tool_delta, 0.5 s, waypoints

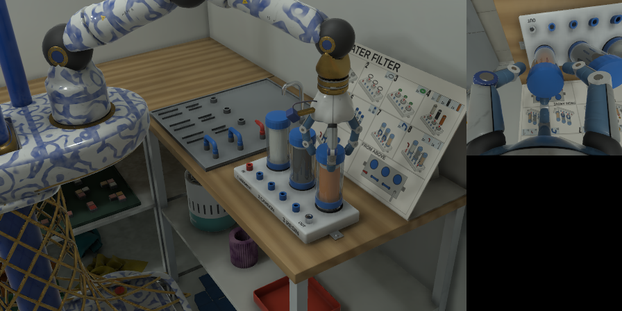R 167 619 1001, 0 100 0, 11 0 99, 67, tips 0 -42 147, 36 21 147, -36 21 147. Base. Camera 782, -3 52 85, 100 6 0

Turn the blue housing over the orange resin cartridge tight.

R500500500500500501486t500508500i494496500m504497500
